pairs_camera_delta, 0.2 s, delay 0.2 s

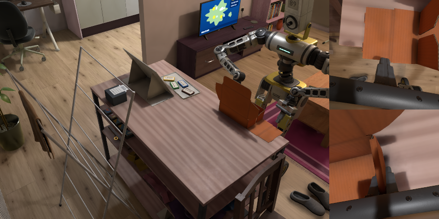R 411 -36 1897, -36 87 34, -61 -50 62, 9. L 694 70 1714, -34 84 42, -49 -54 68, 0. Base. Camera 2058, -1 -78 -63

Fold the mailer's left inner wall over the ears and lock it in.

R: position x=+0 y=+2 z=+1 rotation rx=+0.0 ry=+0.0 rz=+0.1 grip=-3 | L: position x=+29 y=+68 z=+32 rotation rx=-1.1 ry=-16.5 rz=+6.5 | base forward=+0 left=+0 turn_left=+0.0
